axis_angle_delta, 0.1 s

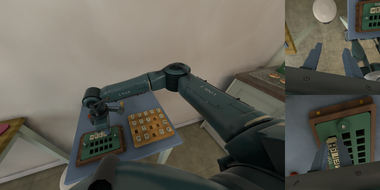R 393 68 65, -1 0 -100, -100 -1 1, 21. L 341 335 283, 0 1 -100, -32 -95 -1, 44. Base. Camera 110 -24 500, 72 -22 -65, -29 -96 0

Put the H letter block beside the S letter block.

right position: 0.0 0.0 -0.4; gripper: 1.5
left position: 0.0 0.0 0.0
base: 0.0 0.0 0.0
